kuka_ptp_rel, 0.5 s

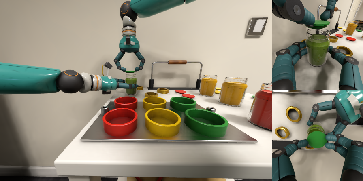R joints 134 54 -99 76 112 -83 -28, 605 -140 907, 0 0 -100, 26 96 0, 40, tips 0 -31 129, 12 27 131, -12 26 131. L joints 91 42 -73 90 132 0 29, 597 -139 845, 36 -92 -16, -93 -37 -1, 54, tips 0 35 145, 12 -35 147, -12 -35 147. Torso joints 355. Base. Camera 180 -29 926, 92 -31 -25, -32 -95 0

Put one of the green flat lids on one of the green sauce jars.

R: PTP_REL {A1 -0.94, A2 0.86, A3 -0.07, A4 1.74, A5 -0.79, A6 1.13, A7 0.63}
R: GRIP(25.8)
L: GRIP(38.7)
